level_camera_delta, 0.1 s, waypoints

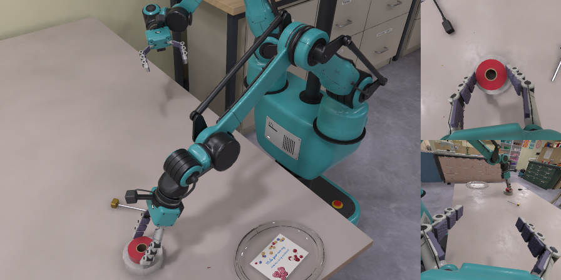R -146 710 1251, 26 29 -92, -97 11 -23, 116. L -169 871 645, -42 89 -15, -35 0 94, 70. Camera 1669, 0 64 77, 100 0 0

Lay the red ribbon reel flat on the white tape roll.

R499500500 L499503500500500500530
